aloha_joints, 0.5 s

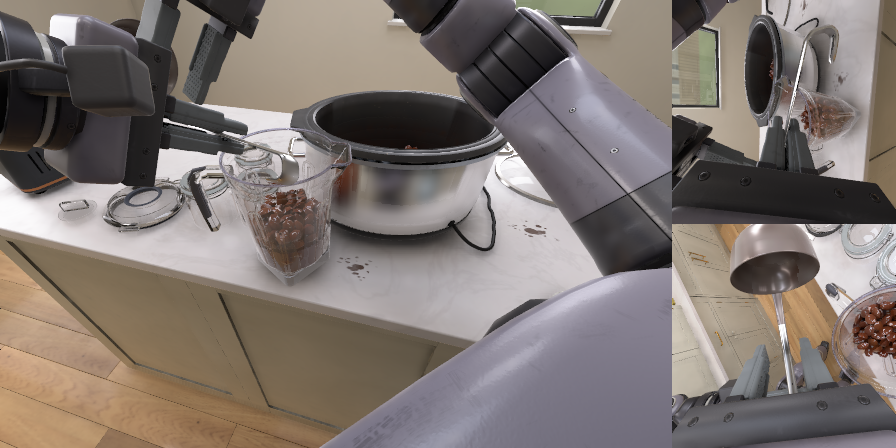R joints 102 23 -62 73 -71 94 41, 495 -59 344, 5 57 -82, 32 -79 -52, 40. L joints 138 20 -116 110 -67 15 -66, 417 -86 311, 34 -78 -52, -26 46 -85, 7. Torso joints 422. Camera 131 -42 439, 65 -37 -67, -50 -87 0
[2.409, 0.357, -2.031, 1.921, -1.163, 0.262, -1.159, 0.08, 1.775, 0.409, -1.083, 1.270, -1.239, 1.634, 0.709, 0.42, 0.422]

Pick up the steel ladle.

[2.497, 0.312, -2.127, 1.917, -0.856, 0.185, -0.604, 0.00, 1.952, 0.360, -1.050, 0.952, -1.171, 1.877, 0.576, 0.42, 0.422]
